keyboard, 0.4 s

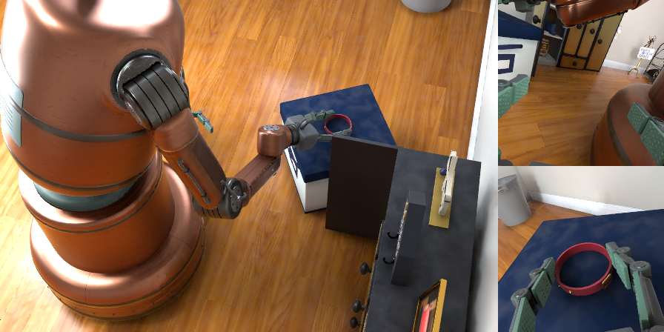R 177 1618 1267, 76 41 50, 55 1 -84, 77. L -274 1672 1258, 63 7 -77, -77 -7 -64, 138. Camera 1877, -5 82 57, 100 6 0

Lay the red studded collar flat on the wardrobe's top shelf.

R> a36 r43 s44 e2 x28
